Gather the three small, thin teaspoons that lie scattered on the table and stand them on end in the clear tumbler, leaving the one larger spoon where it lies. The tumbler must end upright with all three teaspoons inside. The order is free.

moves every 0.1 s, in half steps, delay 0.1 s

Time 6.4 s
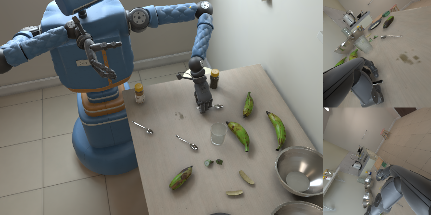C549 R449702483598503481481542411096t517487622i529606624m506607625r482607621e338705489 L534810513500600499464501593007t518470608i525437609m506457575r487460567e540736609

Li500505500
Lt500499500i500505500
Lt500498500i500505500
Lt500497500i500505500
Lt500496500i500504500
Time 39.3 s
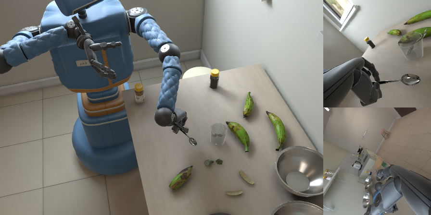C549 R449701483598503481481542411096t517487622i529606624m506607625r482607621e338704489 L508791470501600503456504410000t517464608i524448608m506455565r487458558e497730522

L524470500515526496500
L527466499518530495500
L529464500519530493500
L527464499519532493500
L529464500518532495500
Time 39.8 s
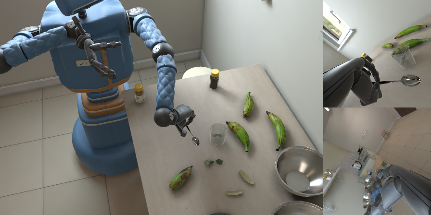C549 R449702483598503481481542411096t517487622i529606624m506607625r482607621e338704489 L515783470507598518436518425000t517464608i524448609m506455565r487458558e491727519

L529466500518532495500
L529466500519532493500
L529466500519532493500
L529466500519532493500e506492505
L528464502518532495500e514490504
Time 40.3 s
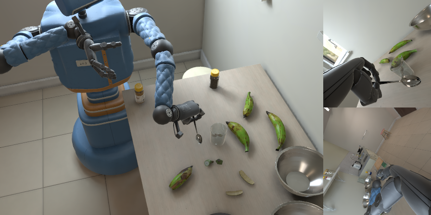C549 R449702483598503481481542411096t517487622i529606624m506607625r482607621e338704489 L524774469520593531419533452000t517464608i524448609m506455565r487458558e490722520

L528466502518530495500
L529464500519530493500
L527466499519532493500
L526466501518532495500
L528466502518532495500
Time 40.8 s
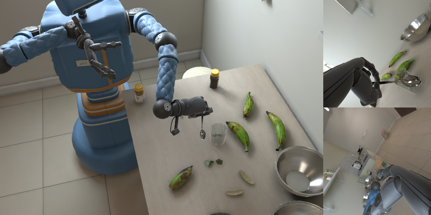C549 R449702483598503481481542411096t517487622i529606624m506607625r482607621e338704489 L532765469535585539411543485000t517464608i524448609m506455565r487458558e495716523

L528466502518532495500
L528466502518532495500e525482518
L529468500518532495500e532490522
L529470500518530495500e534496522
L528474502520530494500e530496521
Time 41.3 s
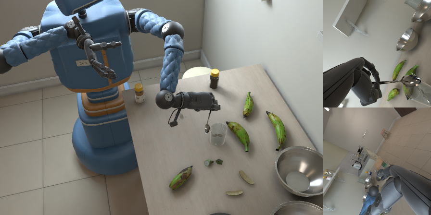C549 R449702483598503481481542411096t517487622i529606624m506607625r482607621e338705489 L542756469552575541414546523000t517464608i524448609m506455565r487458558e504708531

L526476501519532493500e535500523
L526480501518532495500e538500531
L528488502518532495500e537504529
L528496502518532495500e538508531
L528506502518532495500e541518530
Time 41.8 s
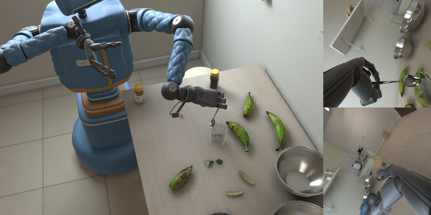C549 R449702483598503481481542411096t517487622i529606624m506607625r482607621e338704489 L550752469566566537427543553000t517464608i524448609m506455565r487458558e512707538

L528516502518530495500e536522526
L525522503516526494500e529520523
L521524503513524495500e525520518
L514518502510518498500e519520511
L507514503507510499500e513518506
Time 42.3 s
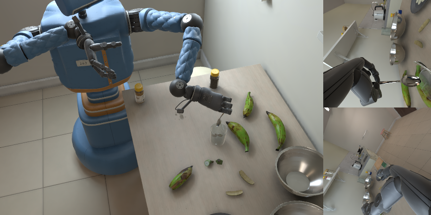C549 R449702483598503481481542411096t517487622i529606624m506607625r482607621e338704489 L557758469576558528445536575000t517464608i524448609m506455565r487458558e522711547

L501504503e504512500
L499500502500502500500
hold
hold
hold
hold
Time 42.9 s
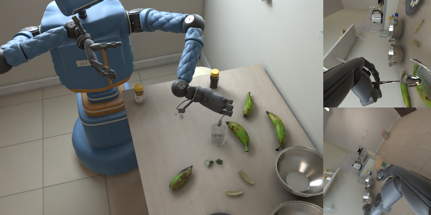C549 R449701483598503481481542411096t517487622i529606624m506607625r482607621e338705489 L558760469577557526448535578000t517464608i524448609m506455565r487458558e524713549

L497494501
hold
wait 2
L496504500
L495514497
L495528497
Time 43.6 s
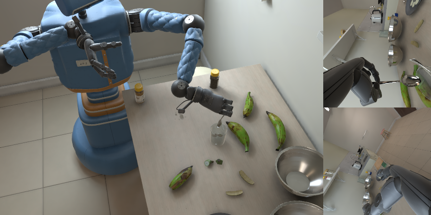C549 R449702483598503481481542411096t517487622i529606624m506607625r482607621e338705489 L558760468577558526448535578000t517464608i524448609m506455565r487458558e524714548

L493540497
L493550497
L493554497
L494550499
L494544499t503495497i500502499
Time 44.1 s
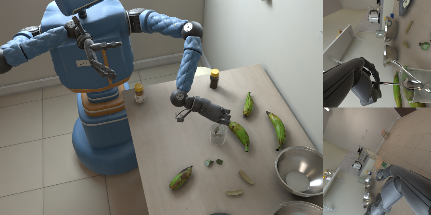C549 R449702483598503481481542411096t517487622i529606624m506607625r482607621e338705489 L557775467577557527447535578000t516464608i524448609m506455565r487458558e522721543

L496536500t502496498i500504498
L496526500i500503498
L497514501t501499499i500499499m500501502r500500502
L497506501t501505499i501491500m500501507r500501505
Lt500509501i501486500m500501508r500502508
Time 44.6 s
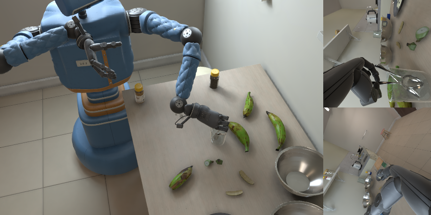C549 R449702483598503481481542411096t517487622i529606624m506607625r482607621e338705489 L556782466577557527448535578000t517465607i525446608m506456568r487459560e521724541

Lt500510502m500500507
Lt500506500r500500504
hold
Lt500500499
L495492502
L491486500
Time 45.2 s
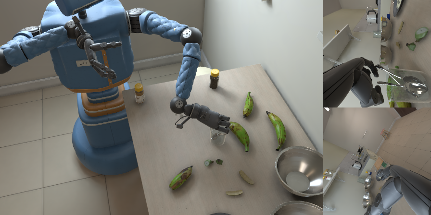C549 R449702483598503481481542411096t517487622i529606624m506607625r482607621e338705489 L556782466577557527448535578012t517474608i526434609m506456575r487460567e521724541

L482474496
L474464494t500503500i500497500
L464450492t500508500i501491500
L455440488t500511502i501486503
L445430485t501509502
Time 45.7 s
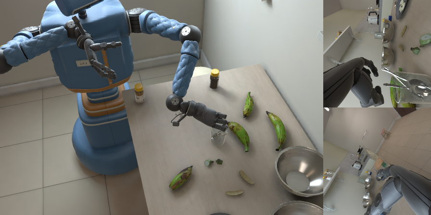C549 R449702483598503481481542411096t517487622i529606624m506607625r482607621e338705489 L550773464577558526448535578020t517478608i526428609m506456575r487459567e519719540

L443428484t500507502
L447434486
L455442488
L467458491
L478472496
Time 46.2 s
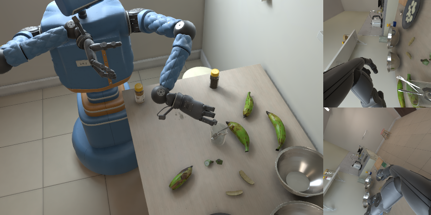C549 R449702483598503481481542411096t517487622i529606624m506607625r482607621e338705489 L537757460577557526448535578032t517487610i527420612m506456575r487459567e513712537

L489486499
hold
hold
hold
hold
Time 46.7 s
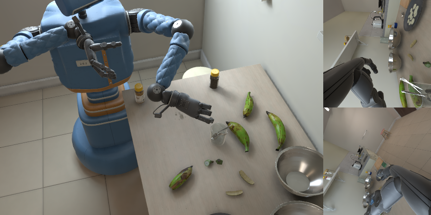C549 R449702483598503481481542411096t517487622i529606624m506607625r482607621e338705489 L535755459577558527448535578033t517487610i527420612m506456575r487459567e512711536

hold
hold
hold
hold
hold
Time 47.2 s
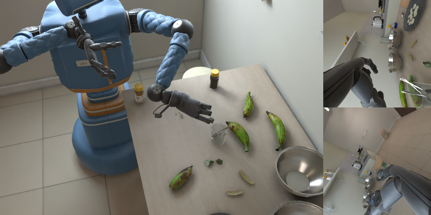C549 R449702483598503481481542411096t517487622i529606624m506607625r482607621e338705489 L535755459577557527448535578033t517487610i527420612m506456575r487459567e512711536

done
